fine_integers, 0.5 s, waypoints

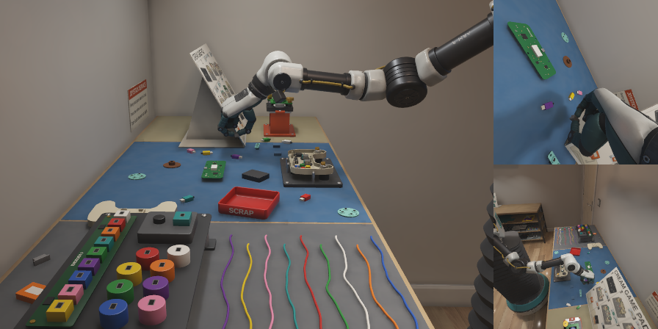R 502 -653 47, -6 -34 -94, 99 -17 0, 0, tips 17 35 106, 19 57 107, 7 44 70, -10 41 62, -21 40 56. Base. Camera 918 518 372, -34 -89 -31, -93 36 0
50240,-65289,4723,22146,18644,-3927,42,1744,3503,10607,1852,5683,10746,673,4407,7003,-964,4111,6196,-2128,4008,5603,0,0,0

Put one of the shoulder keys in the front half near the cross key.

50377,-65429,4542,22155,18651,-3975,45,1752,3637,10560,1845,5529,10656,667,4410,6996,-972,4119,6266,-2104,4016,5605,-948,725,-463
